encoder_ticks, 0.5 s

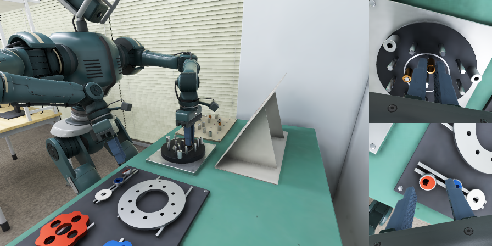R joints 91 59 -116 142 -136 75 48, 355 -202 61, 43 -1 -90, 63 -71 31, 42. L joints 83 10 -94 76 -95 83 67, 491 -3 55, -1 0 -100, 0 -100 0, 12. Torso joints 372. Base. Camera 780 -574 363, -44 82 -35, 89 46 -3
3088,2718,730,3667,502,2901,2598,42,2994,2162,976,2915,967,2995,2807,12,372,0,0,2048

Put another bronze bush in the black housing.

3088,2718,730,3667,502,2901,2598,42,2984,2160,970,2909,959,2985,2805,0,372,0,0,2048
